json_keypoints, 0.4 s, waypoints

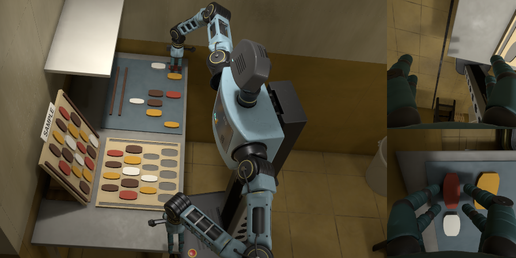R 135 -679 44, 0 0 -100, 21 98 0, 34, tips 19 -25 131, 19 25 131, -19 25 131, -19 -25 131. L 322 270 172, 0 0 -100, 0 -100 0, 112, tips 19 66 131, 19 -66 131, -19 -66 131, -19 66 131. Base. Camera 524 830 1628, -20 -55 -81, -97 20 11
{"right": {"points": [134.6, -679.1, 163.8, 129.0, -705.5, 43.8, 140.3, -652.6, 43.8], "thumb": [18.7, -24.9, 131.2], "index": [18.6, 25.3, 131.0], "middle": [-18.6, 25.3, 131.0], "ring": [-18.6, -25.5, 130.9]}, "left": {"points": [321.4, 269.9, 291.6, 321.8, 204.1, 171.6, 321.7, 335.8, 171.6], "thumb": [18.6, 66.1, 131.1], "index": [18.6, -66.1, 131.0], "middle": [-18.6, -66.1, 131.0], "ring": [-18.6, 66.1, 131.0]}, "base": [0.0, 0.0, 0.000]}

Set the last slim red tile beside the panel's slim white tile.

{"right": {"points": [135.1, -677.1, 164.0, 129.6, -703.2, 44.0, 140.9, -650.8, 44.0], "index": [18.6, 24.6, 131.0], "middle": [-18.6, 24.9, 130.9]}, "left": {"points": [321.3, 269.9, 291.7, 321.8, 204.0, 171.7, 321.7, 335.7, 171.7]}, "base": [-0.1, -0.2, 0.000]}
